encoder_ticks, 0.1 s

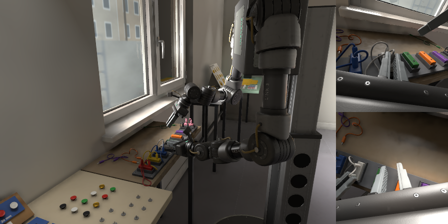R joints 3 21 -48 119 32 -77 4, 438 -147 846, 57 10 -82, 27 -96 7, 22. L joints -4 12 -54 84 17 9 9, 413 -25 793, 79 -61 -12, -61 -79 0, 8. Torso joints 832. Base. Camera 258 985 1235, 15 -95 -27, -99 -15 -2
2082,2291,1499,3407,2417,1175,2089,22,2005,2184,1431,3002,2240,2154,2152,8,832,0,0,2048

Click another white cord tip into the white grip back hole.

2074,2282,1518,3405,2403,1176,2085,22,2010,2177,1433,2973,2234,2159,2157,0,831,0,0,2048
